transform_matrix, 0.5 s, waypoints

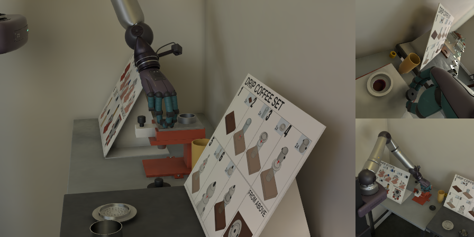R 536 -150 110, -2 0 -100, 43 -90 -1, 30, tips 15 24 125, 24 69 126, 6 69 125, -10 40 66, -22 40 58. Base. Camera 476 -1520 509, 7 96 -28, 100 -7 -1
matrix: 0.903 0.430 -0.018 0.536 0.430 -0.903 0.001 -0.150 -0.016 -0.009 -1.000 0.110; gripper: 0.030; thumb: 0.015 0.024 0.125; index: 0.024 0.069 0.126; middle: 0.006 0.069 0.125; ring: -0.010 0.040 0.066; little: -0.022 0.040 0.058
base: 0.000 0.000 0.000

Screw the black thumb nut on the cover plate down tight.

matrix: -0.038 0.999 0.000 0.538 0.999 0.038 0.005 -0.146 0.005 0.000 -1.000 0.112; gripper: 0.031; thumb: 0.014 0.024 0.125; little: -0.021 0.039 0.059
